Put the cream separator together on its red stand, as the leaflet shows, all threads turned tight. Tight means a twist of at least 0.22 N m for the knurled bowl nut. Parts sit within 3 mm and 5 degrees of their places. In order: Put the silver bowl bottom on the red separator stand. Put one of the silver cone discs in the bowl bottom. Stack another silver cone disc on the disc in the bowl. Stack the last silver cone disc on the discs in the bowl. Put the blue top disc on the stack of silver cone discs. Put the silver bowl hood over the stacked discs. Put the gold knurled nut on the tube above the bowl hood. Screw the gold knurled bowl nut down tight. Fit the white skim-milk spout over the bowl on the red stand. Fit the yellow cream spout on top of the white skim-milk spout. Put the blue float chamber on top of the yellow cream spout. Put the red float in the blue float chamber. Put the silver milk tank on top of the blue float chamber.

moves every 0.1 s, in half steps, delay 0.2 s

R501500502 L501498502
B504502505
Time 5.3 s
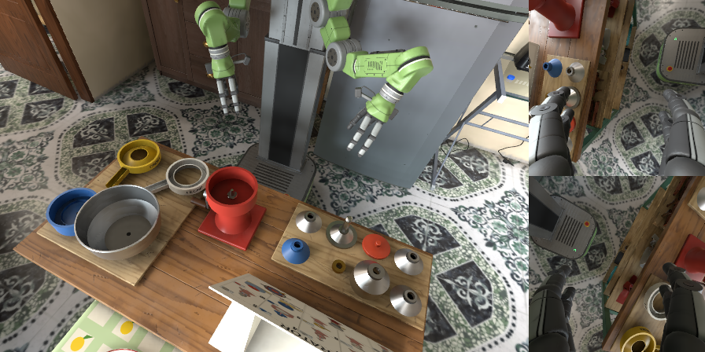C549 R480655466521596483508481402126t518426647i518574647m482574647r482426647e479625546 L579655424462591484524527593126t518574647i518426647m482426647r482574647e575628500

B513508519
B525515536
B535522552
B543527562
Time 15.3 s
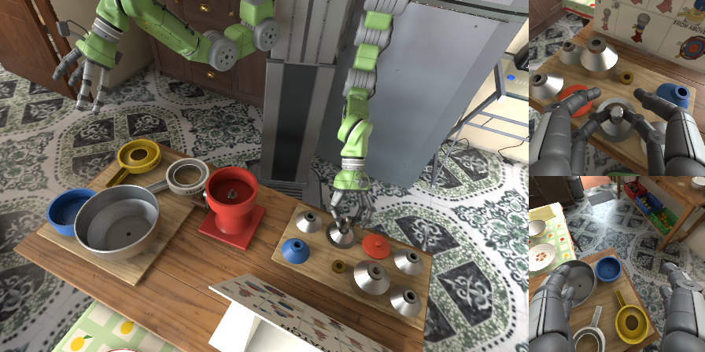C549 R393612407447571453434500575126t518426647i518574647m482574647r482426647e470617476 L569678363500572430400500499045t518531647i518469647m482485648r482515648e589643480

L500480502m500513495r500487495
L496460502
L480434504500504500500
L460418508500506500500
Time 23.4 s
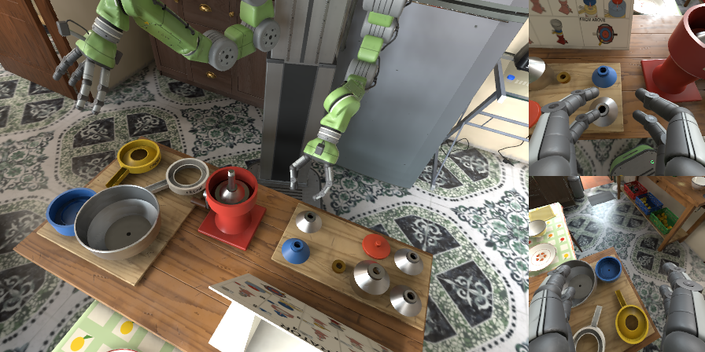C549 R393612407447571453434500575126t518426647i518574647m482574647r482426647e470617476 L540670381470574440410500544050t518533647i518467647m482467647r482533647e591639487

L512518488
hold
hold
hold
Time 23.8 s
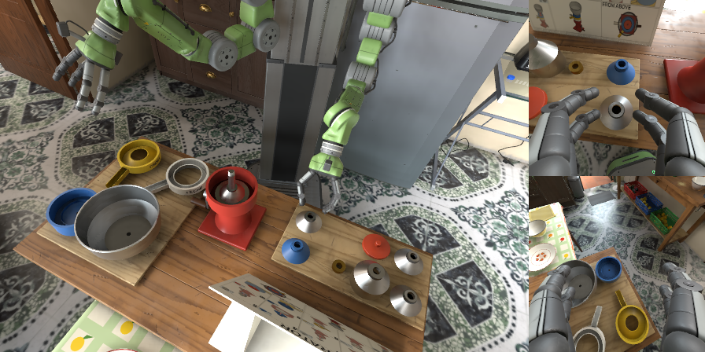C549 R393612407447571453434500575126t518426647i518574647m482574647r482426647e470617476 L546677377477574437406499534050t518533647i518467647m482467647r482533647e590641486

L498522496e498492496
Re502494502 L496546490e496500492
L496552486
L498546488
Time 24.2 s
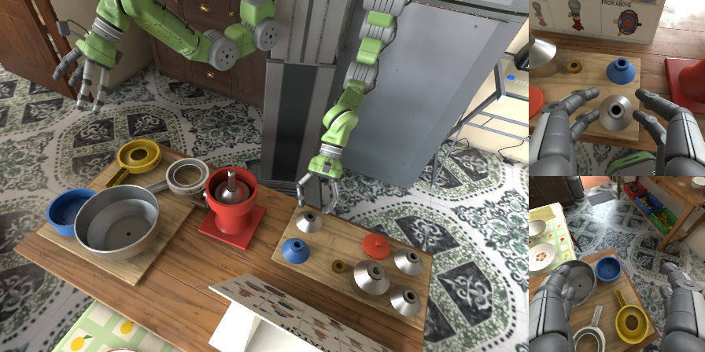C549 R393612407447571453434500575126t518426647i518574647m482574647r482426647e471617476 L545680376477575437406500534050t518533647i518467647m482467647r482533647e590640486

L498526492498500498500
hold
hold
hold
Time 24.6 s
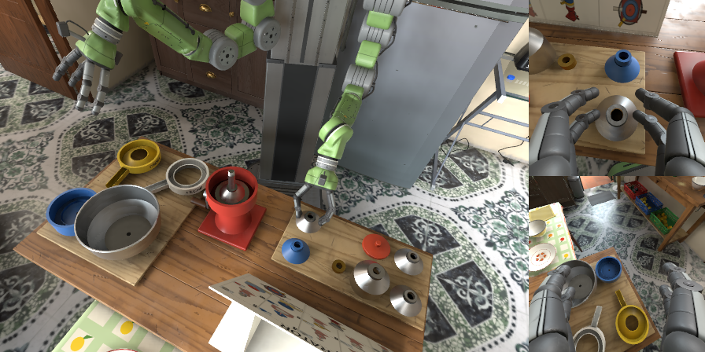C549 R393612407447571453434500575126t518426647i518574647m482574647r482426647e471616476 L544688374478574437406500534050t518533647i518467647m482467647r482533647e589642484

hold
Lm500509500r500492500
Lm500506502r500494502
Lm500506502r500494502
L502498502m500507501r500492501
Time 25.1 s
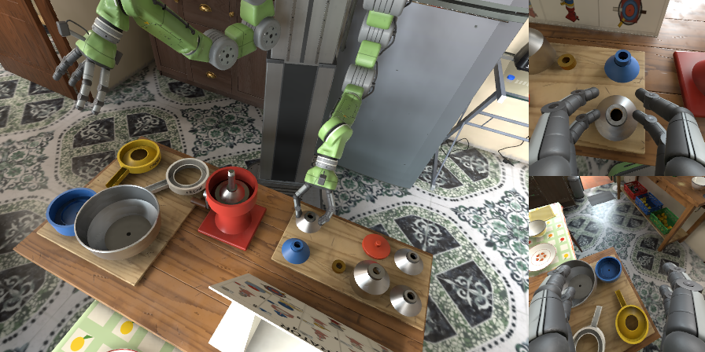C549 R393612407447571453434500575126t518426647i518574647m482574647r482426647e471616476 L544688374478574437406501534050t518533647i518467647m482469647r482531647e589642484

Lm500509499r500490499
Lm500510499r500490499
Lm500510498r500489498
Lm500511498r500488497
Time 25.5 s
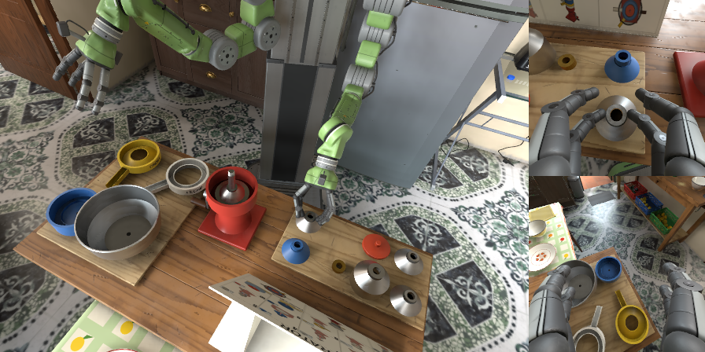C549 R393612407447571453434500575126t518426647i518574647m482574647r482426647e471616476 L544688374478574437406501534050t518533647i518467647m482476648r482523648e589642484

Lm500510498
Lr500489497
Lr500490497
hold
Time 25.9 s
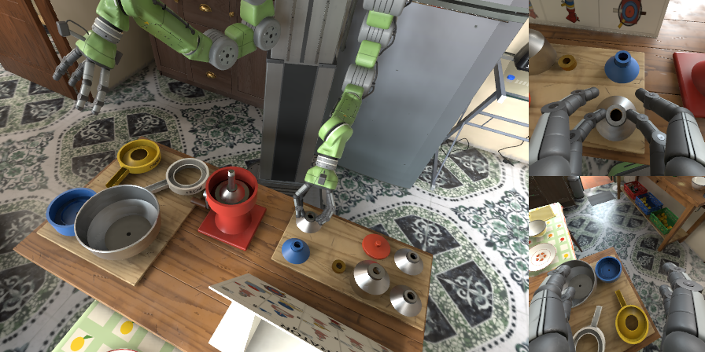C549 R393612407447571453434500575126t518426647i518574647m482574647r482426647e471616476 L544688374478574437406501534050t518533647i518467647m482477649r482521649e589642484

L502500502
L502484502
L498462502500502500500
L486432502500508502500
L474412502500512502500
L464402502500514500500
